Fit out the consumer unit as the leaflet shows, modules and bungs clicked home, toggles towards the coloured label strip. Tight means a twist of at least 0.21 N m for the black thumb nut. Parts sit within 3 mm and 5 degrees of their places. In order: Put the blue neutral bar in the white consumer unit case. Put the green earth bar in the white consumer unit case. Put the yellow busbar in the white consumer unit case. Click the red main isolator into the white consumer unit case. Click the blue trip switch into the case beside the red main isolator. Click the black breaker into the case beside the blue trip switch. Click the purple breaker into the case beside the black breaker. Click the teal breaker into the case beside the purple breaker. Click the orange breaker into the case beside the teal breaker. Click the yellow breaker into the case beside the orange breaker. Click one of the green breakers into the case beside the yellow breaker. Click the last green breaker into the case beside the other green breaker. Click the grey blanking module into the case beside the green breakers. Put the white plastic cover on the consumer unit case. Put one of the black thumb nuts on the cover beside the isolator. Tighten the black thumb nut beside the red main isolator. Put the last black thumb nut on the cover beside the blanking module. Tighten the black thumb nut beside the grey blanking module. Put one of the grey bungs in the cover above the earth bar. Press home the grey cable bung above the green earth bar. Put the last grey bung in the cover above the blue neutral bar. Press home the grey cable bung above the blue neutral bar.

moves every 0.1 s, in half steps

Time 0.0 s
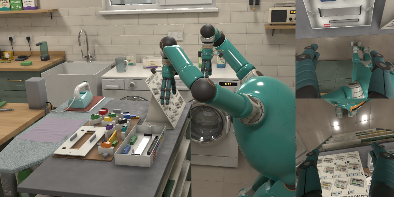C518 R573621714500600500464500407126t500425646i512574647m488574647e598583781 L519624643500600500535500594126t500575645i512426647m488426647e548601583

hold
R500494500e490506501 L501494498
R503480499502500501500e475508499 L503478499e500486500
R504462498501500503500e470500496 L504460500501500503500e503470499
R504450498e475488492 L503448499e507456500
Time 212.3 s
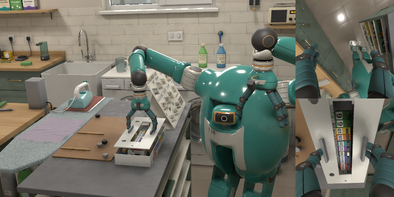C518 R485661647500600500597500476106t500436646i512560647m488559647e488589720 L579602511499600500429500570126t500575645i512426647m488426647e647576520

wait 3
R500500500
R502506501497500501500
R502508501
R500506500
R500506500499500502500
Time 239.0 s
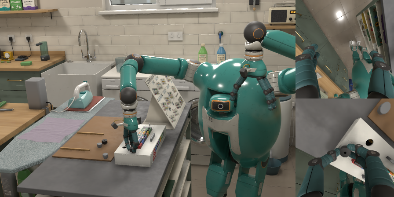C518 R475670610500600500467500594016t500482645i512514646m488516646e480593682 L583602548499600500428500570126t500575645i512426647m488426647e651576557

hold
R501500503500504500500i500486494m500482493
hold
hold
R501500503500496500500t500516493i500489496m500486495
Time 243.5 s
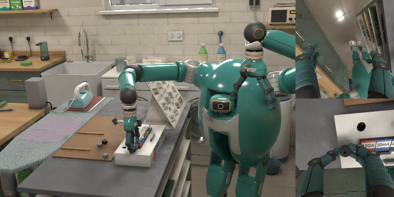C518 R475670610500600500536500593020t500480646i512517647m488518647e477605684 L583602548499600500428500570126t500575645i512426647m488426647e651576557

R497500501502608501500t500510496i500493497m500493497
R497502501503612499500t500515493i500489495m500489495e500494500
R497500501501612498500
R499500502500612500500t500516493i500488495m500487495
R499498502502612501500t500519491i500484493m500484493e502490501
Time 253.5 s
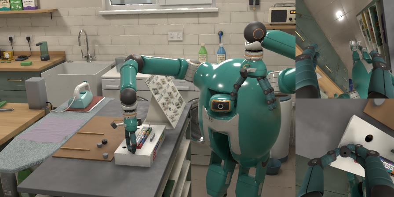C518 R475670610500600500477500597016t500482645i512514646m488516646e480593682 L583602548499600500428500570126t500575645i512426647m488426647e651576557

Rt500521490i500485494m500484494
Rt500516494i500489496m500488496
R502500501500496500500t500506498i500496499m500496499
R502500501500484500500t500499500i500501500m500501500
R502500501498446499500t500498500i500502500m500502500
R502500501498410499500t500497500i500503500m500503500e497506505
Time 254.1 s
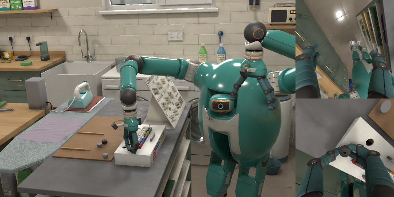C518 R475670610501600500451500587021t500479645i512516646m488518646e480594682 L583602548499600500428500570126t500575645i512426647m488426647e651576557

R502500501497392501500t500496500i500504500m500504500
R502500501499388502500t500495500i500507500m500505500
R499500502499386502500i500508500
R500500500497386501500t500499500i500505500m500503500e498506503
R501500503497388501500
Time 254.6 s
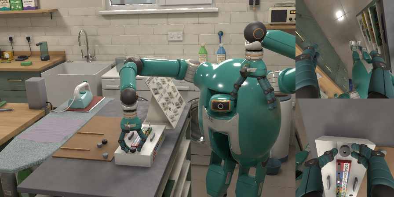C518 R475670610500600500400500502033t500474645i512524646m488523646e479597683 L583602548499600500428500570126t500575645i512426647m488426647e651576557

R499498502497388501500
R499500502500388500500
R497500501499388502500e497506501
R499500502499386502500
R499498502499386502500
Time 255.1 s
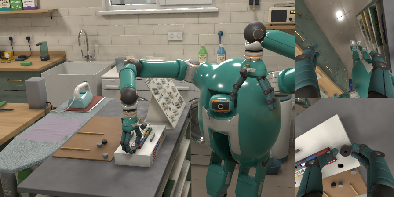C518 R475670611500600500449500414032t500475645i512524646m488524646e478599684 L583602548499600500428500570126t500575645i512426647m488426647e651576557

R498498499497388501500e499506502
R498502499498388499500
R498502499500388500500
R499502502499386502500e498508499
R498498499499386502500
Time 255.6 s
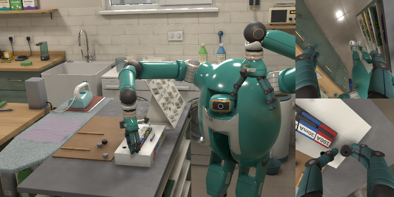C518 R475670611500600500549500413032t500475645i512524646m488524646e478602685 L583602548499600500428500570126t500575645i512426647m488426647e651576557

R498498499499388502500
R500502500498388499500e498506499
R500500500497386501500
R499500497499386502500
R501500498499388502500e501504498
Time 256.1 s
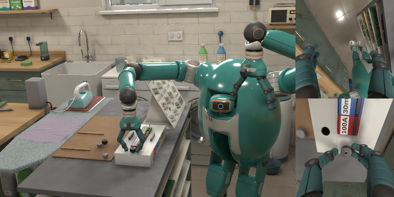C518 R475670610500600500600500499032t500475645i512524646m488524646e477604685 L583602548499600500428500570126t500575645i512426647m488426647e651576557

R501500498499388502500
R501498498497388501500
R501502498500388500500e498506499
R500502500499386502500
R501500498499386502500
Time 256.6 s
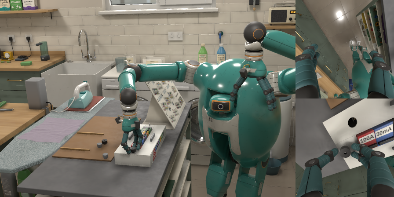C518 R475671610500600500551500586032t500475645i512525646m488524646e477605684 L583603548499600500428500570126t500575645i512426647m488426647e651576557

R500498500499396502500e502502501
R500500500500434500500
hold
hold
R500500500500500500500
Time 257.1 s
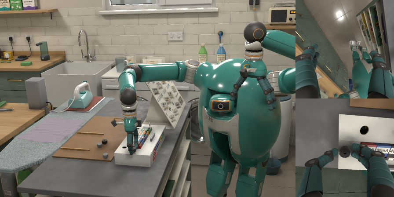C518 R475671610500600500514499599032t500475645i512524646m488524646e477606684 L583602548499600500428500570126t500575645i512426647m488426647e651576557

hold
Rt500503500i500497500m500497500
R500498500498502499500t500507500i500493500m500494500
R501498498498506499500t500505498i500496499m500496499
R500500500500512500500t500502500i500498500m500498500
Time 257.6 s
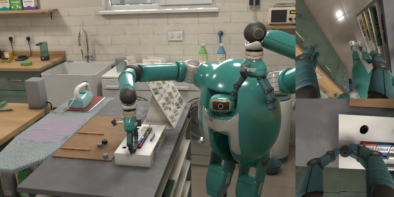C518 R475670610501600500517500599023t500479645i512520646m488519646e477606685 L583602548499600500428500570126t500575645i512426647m488426647e651576557

R500500500502522501500t500499500i500496500m500496500
R500500500500556500500t500498501i500497501m500497501
R500500500501590498500i500496501m500500501e500494500
R499500502501606498500t500501500i500499500m500499500
R497500501503610499500t500510497i500494497m500492497
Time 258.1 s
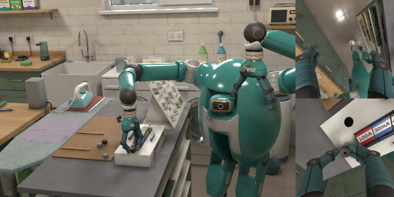C518 R475670610500600500576500565022t500478645i512517647m488519647e477605685 L583602548499600500428500570126t500575645i512426647m488426647e651576557

R500500500503610499500t500519492i500487494m500485494e503492499
R500500500500610500500t500522490i500484493m500482492
R500498500500610500500t500519491
R498498499501610498500t500519491i500485494m500481492e501492498
R498498499501610498500t500519492
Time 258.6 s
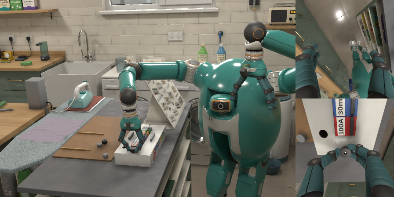C518 R475670611501600500598499480017t500483644i512514645m488518646e477604685 L583602548499600500428500570126t500575645i512426647m488426647e651576557

R498498499502610501500m500481493
R498498499502612501500e501490498
R497498498500612500500
R496498500501610498500
R496498500501610498500e503490499
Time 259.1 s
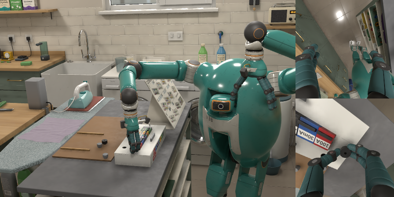C518 R476670611501600500524500403017t500483644i512514645m488518646e477602685 L583602548499600500428500570126t500575645i512426647m488426647e651576557

R496500500503612499500
R495500501502612501500
R495500501502612501500e502490501
R496500502503608499500
R495500504501598498500
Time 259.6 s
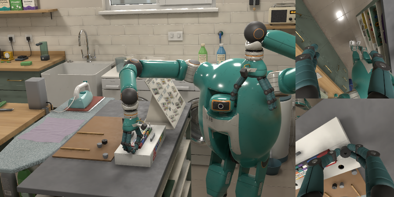C518 R476670610500600500431500428017t500483644i512514645m488518646e478600684 L583602548499600500428500570126t500575645i512426647m488426647e651576557

R495500504501590498500e502490501
R495500504503584499500
R497500505503582499500
R497500505503582499500
R497500505503582499500
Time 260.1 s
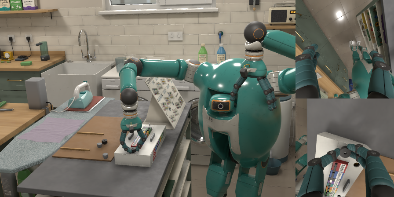C518 R476670609500600500400500497017t500482644i512514645m488518646e479598683 L583602548499600500428500570126t500575645i512426647m488426647e651576557

R499500506503582499500e503488499
R499500506503582499500
R499500506503582499500
R501500505501584498500
R501500505501584498500
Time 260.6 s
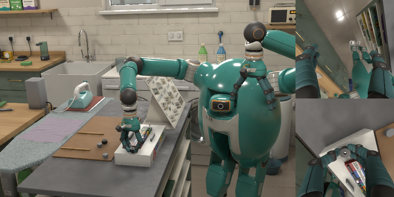C518 R475670609500600500421500561017t500482644i512514645m488517646e479596683 L583602548499600500428500570126t500575645i512426647m488426647e651576557

R501500505503582499500e504486498
R502500504503580499500t500521491i500487495
R502500504501576498500
R502498504501548498500
R502500504500518500500
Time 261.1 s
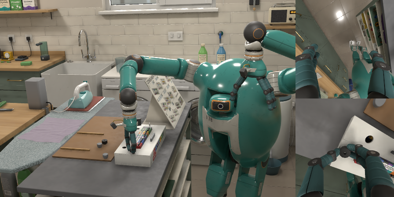C518 R475670610500600500475500597017t500482645i512513645m488517646e480594683 L583602548499600500428500570126t500575645i512426647m488426647e651576557

R503500502
hold
Rt500516493i500491497m500486495
R503500502501496498500t500506498i500497499m500495499
R503500502501484498500t500499500i500501500m500501500
R503500502500446500500t500498500i500502500m500502500
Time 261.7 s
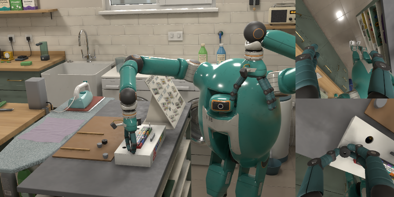C518 R475670610501600500468501595020t500480645i512515646m488518647e480594683 L583602548499600500428500570126t500575645i512426647m488426647e651576557

R503500502499406502500t500497500i500503500m500503500e499504502
R503500502499386502500t500497500i500503500m500504500
R503500502499382502500t500496500i500507500m500505500
R501502503500384500500t500497500
R499500502499384502500e496508502
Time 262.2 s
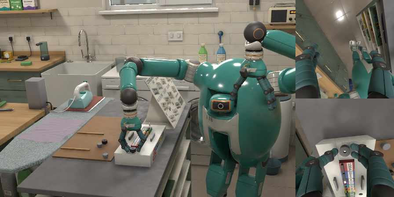C518 R475670610500600500402500520031t500475645i512522646m488524647e479597683 L583602548499600500428500570126t500575645i512426647m488426647e651576558

R499500502497384501500
R500498500497384501500
R499500502499384502500e499506502
R499500502499384502500
R499500502500386500500
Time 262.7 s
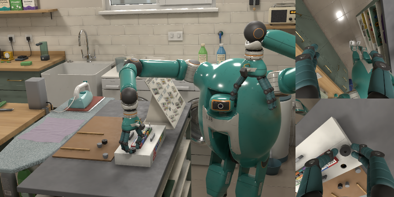C518 R475670610500600500428500430032t500475645i512524646m488524647e478599684 L583602548499600500428500570126t500575645i512426647m488426647e651576558

R499502502500394500500
R500500500500432500500e499502502
R500498500500474500500
hold
hold
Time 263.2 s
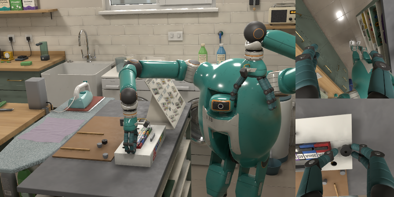C518 R475670611500600500472500404032t500475645i512524646m488524647e478600684 L583602548499600500428500570126t500575645i512426647m488426647e651576557

R501500498500502500500t500503500i500497500m500496500
R502500497500506500500t500510500i500491500m500495500
R501500498500510500500m500495500
R500500500500520500500t500504500i500496500m500495500
R501500498500546500500t500498500i500501500m500495500
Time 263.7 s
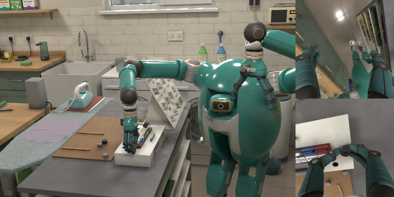C518 R475670610500600500460500408021t500480646i512518647m488519647e478600684 L583602548499600500428500570126t500575645i512426647m488426647e651576557

R501502498500570500500m500495500
R500502500500582500500t500510497i500494498m500494498e503490499
R500500500501586498500t500519493i500487496m500489495
R501498498501586498500t500525489i500482493m500483492
R501500498500584500500t500521491i500484494m500486494
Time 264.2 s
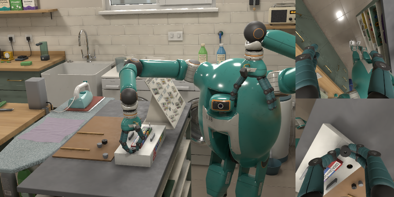C518 R476671610501600500408500462017t500483645i512517646m488516646e478599684 L583602548499600500428500570126t500575645i512426647m488426647e651576558

R501498498502584501500t500522489i500483493m500484493e502488497
R498498499503586499500
R498498499501586498500
R498498499500582500500m500484494
R498498499500564500500e504488498
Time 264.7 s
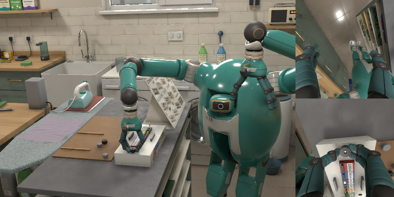C518 R476671610500600500404500529017t500482645i512517646m488516646e479597683 L583602548499600500428500570126t500575645i512426647m488426647e651576557

R500500500500474500500
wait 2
Ri500482493m500487495
hold
Rt500513495i500489496m500493497
Rt500501500i500499500m500499500
Rt500499500i500501500m500501500
Rt500498500i500502500m500502500
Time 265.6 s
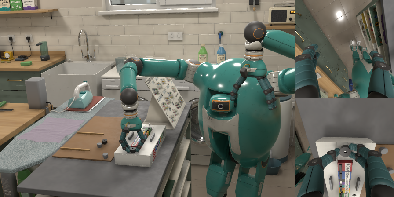C518 R476671610500600500402500518020t500481645i512519646m488516646e479597683 L583602548499600500428500570126t500575645i512426647m488426647e651576557

R500494500t500497500i500503500m500504500
R499482502t500493500i500507500m500509500
R490470517500504500500t500488500i500512500m500515500
R470470545500514500500t500491500i500509500m500511500
R452478571500522500500
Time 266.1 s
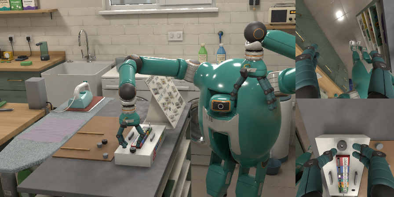C518 R473665614500600500403500523042t500470646i512529646m488529646e478595688 L583602548499600500428500570126t500575645i512426647m488426647e651576557

R441490588501530498500
R436498597501536498500t500499500
R435502599500540500500e493492587
R435500599500542500500e499490582
R435498599500540500500e502494577
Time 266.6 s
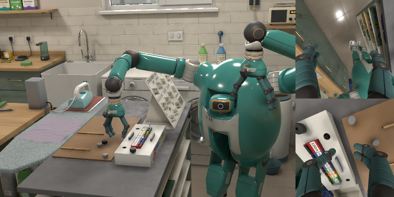C518 R456664640500600499415501553045t500468646i512530646m488531646e475592711 L583602548499600500428500570126t500575645i512426647m488426647e651576558

R434504596503538499500
R436506592502536501500
R445516579500530500500
R461534556500520500500
R477542533502512501500
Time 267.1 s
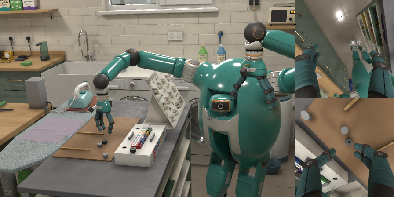C518 R442667661501600499434501575045t500468646i512530646m488531646e476594726 L583602548499600500428500570126t500575645i512426647m488426647e651576557

R492534514502506501500
R498522503
hold
hold
hold
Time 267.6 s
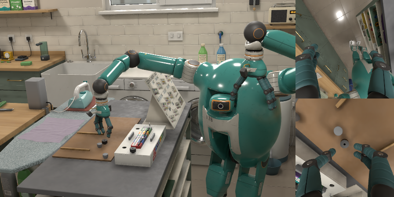C518 R440673664500600500437500577045t500468646i512530646m488531646e476596727 L583602548499600500428500570126t500575645i512426647m488426647e651576557

hold
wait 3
R496514495t500505500i500495500m500496500
R493528493
R494534494t500505500m500496500
R495530497t500505500i500496500m500496500
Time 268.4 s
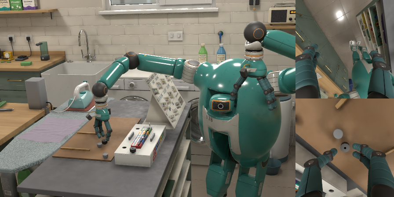C518 R439678663500600500437500577037t500473646i512526646m488527646e475598725 L583602548499600500428500570126t500575645i512426647m488426647e651576557

R498526496t500505500i500496500m500496500e498504492
R500520500t500505500i500496500m500496500
R500510500t500505500i500496500m500496500
Rt500505500i500496500m500496500
Rt500505500i500496500m500496500
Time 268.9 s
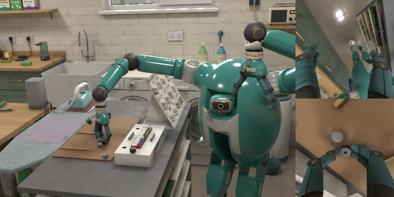C518 R438682662500600500437500577024t500480646i512521646m488522646e474599723 L583602548499600500428500570126t500575645i512426647m488426647e651576557

Rt500505500i500496500m500496500
Rt500501500i500496500m500501500
Ri500496500
Rt500504498i500499499m500498499
R500498500t500510496i500495498m500493498
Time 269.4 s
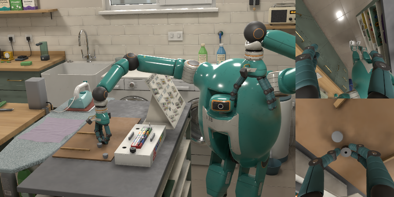C518 R438682662500600500437500577021t500482646i512517647m488522646e474599723 L583602548499600500428500570126t500575645i512426647m488426647e651576557

R500488500t500511496
R503472502i500493498m500492498
R521448508t500510497i500492498m500491498
R542434516500502500500
R569444528
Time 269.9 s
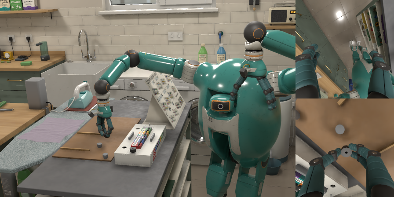C518 R443672664500600500437500578018t500484645i512517646m488521646e476595729 L583602548499600500428500570126t500575645i512426647m488426647e651576557

R595462537501504498500t500511496i500492497m500490497
R606474541t500513495i500491497m500489497
R608478542501504498500t500514494i500489496m500488496
R608480542
R608482542501504498500
